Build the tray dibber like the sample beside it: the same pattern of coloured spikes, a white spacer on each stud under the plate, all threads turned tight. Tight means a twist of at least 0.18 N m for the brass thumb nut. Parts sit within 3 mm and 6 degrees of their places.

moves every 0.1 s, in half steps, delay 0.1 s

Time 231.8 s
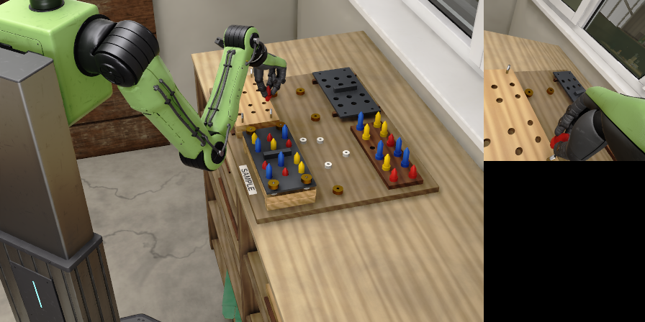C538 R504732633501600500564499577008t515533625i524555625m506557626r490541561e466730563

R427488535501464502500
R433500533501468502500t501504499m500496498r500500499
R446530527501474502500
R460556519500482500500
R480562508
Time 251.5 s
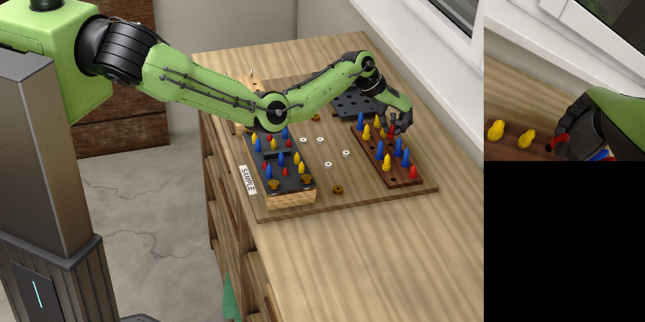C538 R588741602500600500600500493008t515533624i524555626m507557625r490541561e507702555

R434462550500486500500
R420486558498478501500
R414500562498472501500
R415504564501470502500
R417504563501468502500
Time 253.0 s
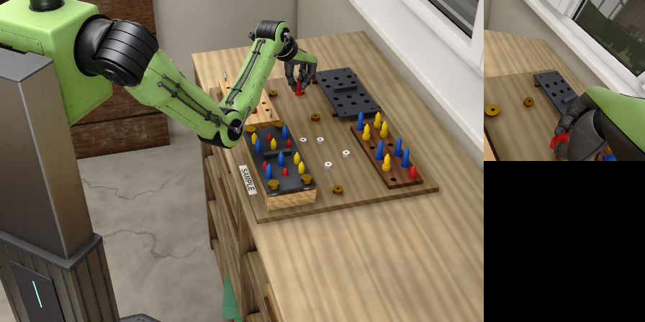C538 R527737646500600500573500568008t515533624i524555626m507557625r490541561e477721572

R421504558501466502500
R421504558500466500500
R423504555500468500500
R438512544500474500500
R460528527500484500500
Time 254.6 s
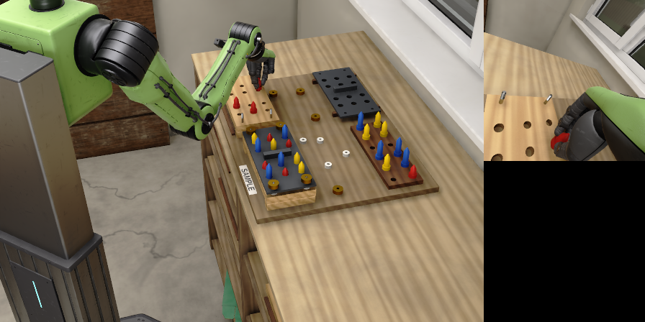C538 R504747664500600500545500589008t515533624i524555626m507557625r490541561e462722581

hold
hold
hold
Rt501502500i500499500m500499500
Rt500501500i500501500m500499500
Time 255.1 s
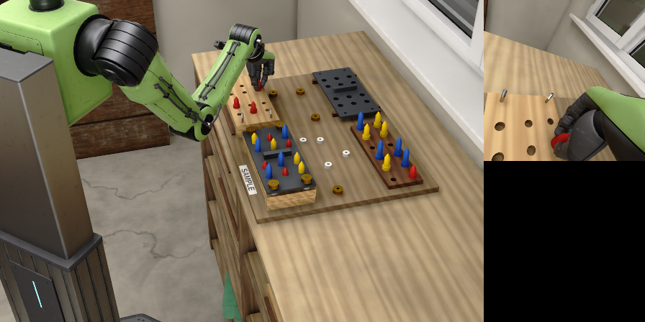C538 R504747664500600500545500589008t515533624i524555626m507557625r490541561e462722581

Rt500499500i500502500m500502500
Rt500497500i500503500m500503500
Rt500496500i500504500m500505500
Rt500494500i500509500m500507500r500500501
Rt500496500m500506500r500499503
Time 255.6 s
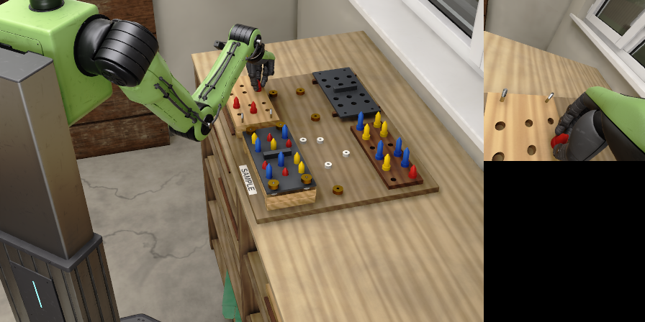C538 R504748664500600500545500589018t515528624i524560626m507561625r490541561e462722581

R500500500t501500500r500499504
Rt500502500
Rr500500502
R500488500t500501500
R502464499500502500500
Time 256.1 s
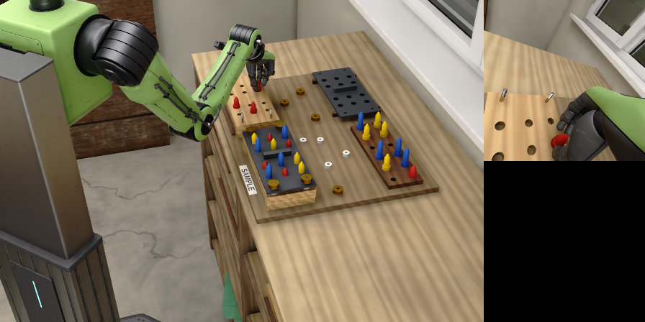C538 R504748664500600500545500589022t515528624i524566626m507565625r490540565e462722581

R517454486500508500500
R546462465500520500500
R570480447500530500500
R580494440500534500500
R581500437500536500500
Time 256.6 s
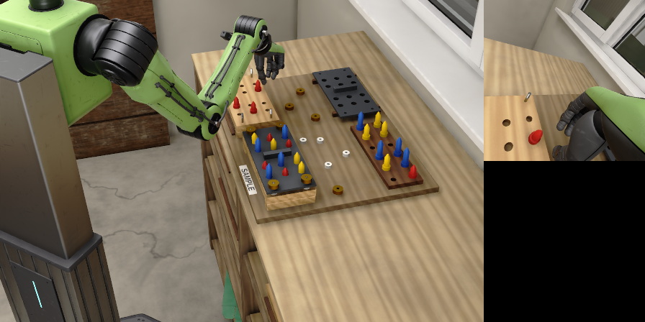C538 R515739656500600500559500581022t515528624i524566626m507565625r490540566e471722576

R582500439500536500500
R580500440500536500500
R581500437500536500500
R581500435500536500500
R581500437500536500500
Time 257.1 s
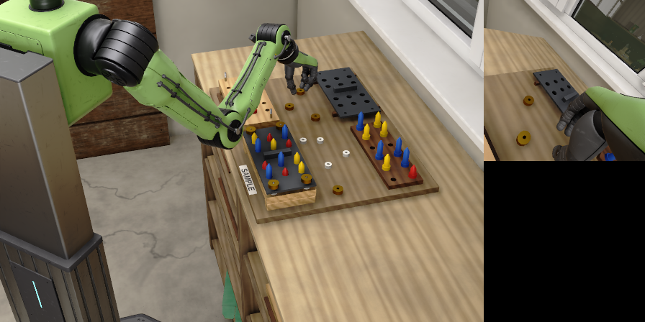C538 R538739638500600500585500553022t515528624i524566626m507565625r490540566e484720565

R581500437499536498500
R581500437499534498500
R581500435500536500500
R582498435500536500500
R582500435500534500500
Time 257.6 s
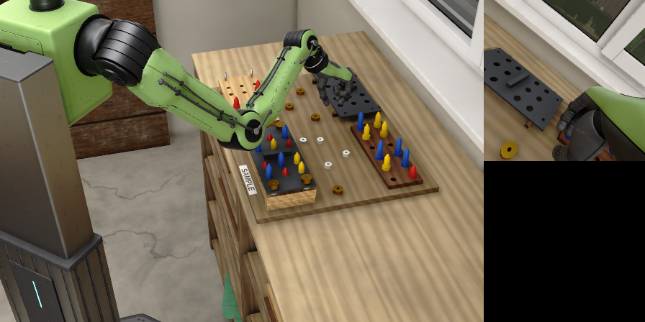C538 R560740621500600500597500522022t515528624i524566626m507565625r490540566e495714558

R582500435500532500500
R566510448500524500500
R542524466500514500500
R517530482
R504516493
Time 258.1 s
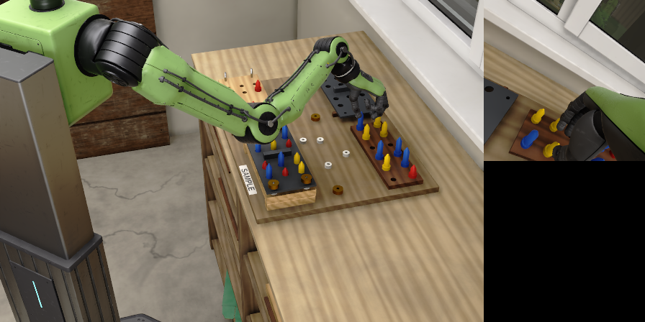C538 R575744610499600500600501503022t515528624i524566626m507565625r490540566e501709555

hold
R499498498
hold
hold
R500508500
R499518498
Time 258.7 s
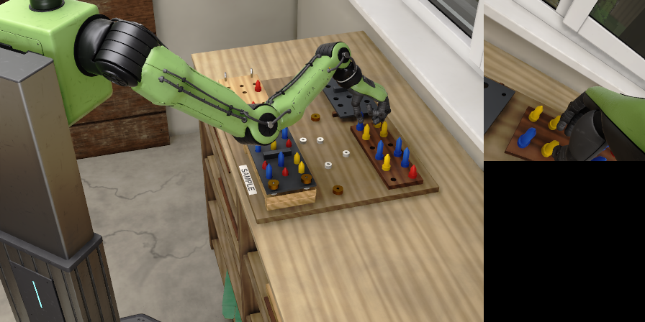C538 R575745610500600500600500504022t515528624i524566626m507565625r490540566e501710554

R499528498500498500500
R500532500500496500500
R500530500500496500500
R500524500
R498512501
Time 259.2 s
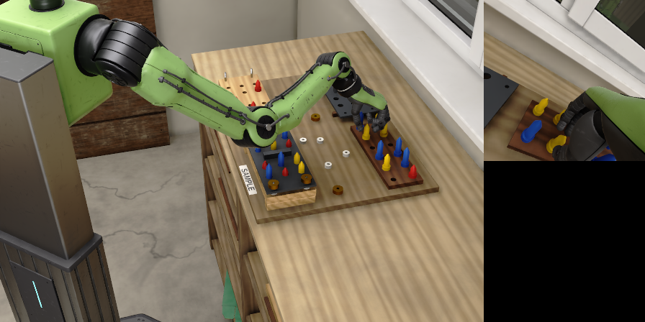C538 R575752610500600500600500506022t515528624i524566626m507565625r490540566e500711554

R498504501
hold
hold
Rt500505500i500494500m500495500
hold
Ri500494500m500495500
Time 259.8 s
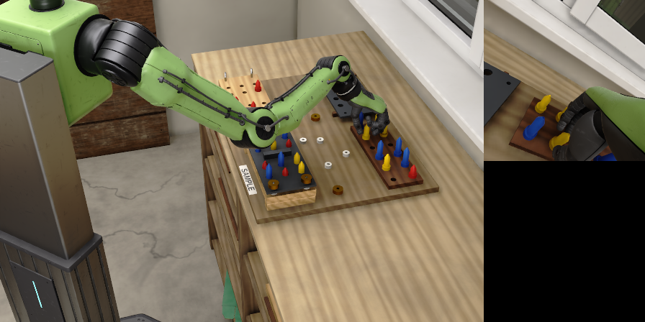C538 R575753610500600500600500506015t515531624i524561626m507562625r490540566e499712554

Rt500504500i500493500m500495500
Rt500504500i500494500m500495500
Rt500504500i500493499m500495500
Rt500499500i500499499m500495500
Rt501505499i499496499m499498499
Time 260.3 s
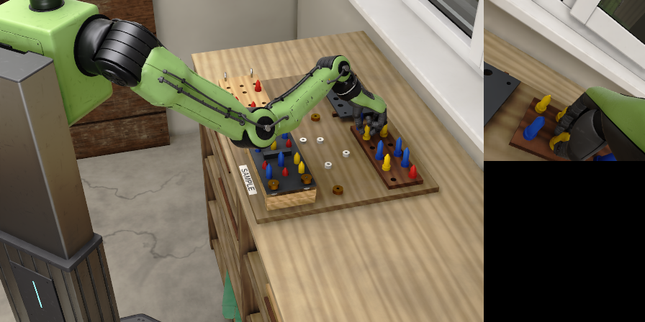C538 R575753610500600500600500506008t515533625i524555626m507556626r490540566e499711554

R500490500t501507498r500500498
R500472500500502500500i499496499r500500497
R491454505m500498499
R477440513r500500497
R456446528500490500500
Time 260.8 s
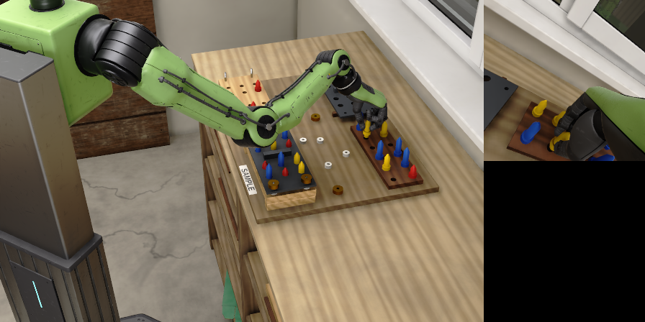C538 R574746610500600500600500505006t515534625i524555626m506556625r490540563e500711554

R432468544500478500500
R416488553500472500500
R415494556500468500500
R416496555500466500500
R416498555500466500500
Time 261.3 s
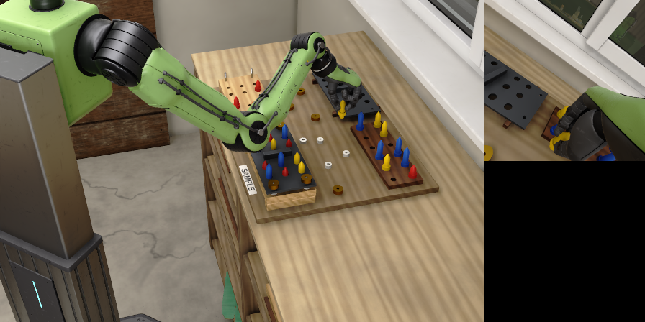C538 R555739622501600500596499527006t515534625i524555626m506556626r490540561e492717557

R418498553501466502500
R420496552499466502500
R422496551500466500500
R422496551500466500500
R422498551501468502500
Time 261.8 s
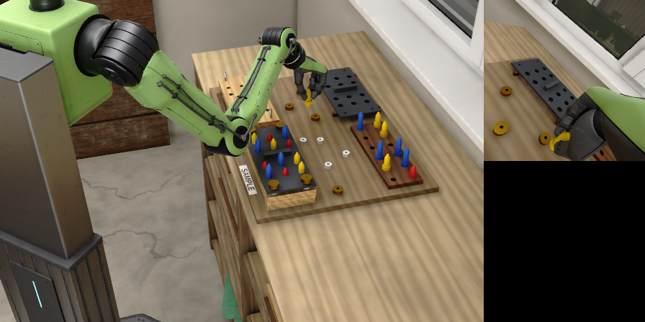C538 R531738637501600500581500559006t515534625i524555626m506556626r490540561e481723564

R422496551501468502500
R424496551500466500500
R423496549500466500500
R423496549500466500500
R423496549500466500500
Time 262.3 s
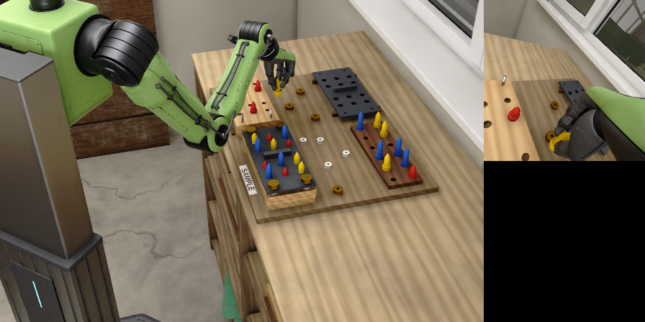C538 R511737650500600500559500581006t515534625i524555626m506556626r490540561e468725573

R423498549500468500500
R425500548501468502500
R439508540501474502500
R461524524500484500500
R480528510
